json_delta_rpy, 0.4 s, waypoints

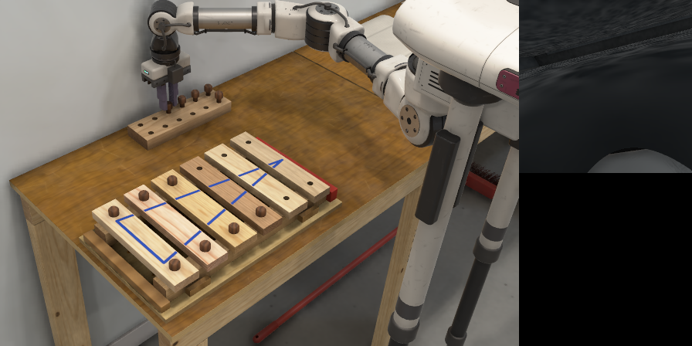R 860 152 59, 0 0 -100, 0 -100 0, 19. Base. Camera -292 1008 994, 54 -56 -63, -69 -72 4

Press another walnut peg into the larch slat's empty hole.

{"arm": {"position": {"x": -3.7, "y": 1.9, "z": 58.8}, "grip": 0.00}, "base": {"forward": -0.1, "left": 0.1, "turn_left": 0.0}}
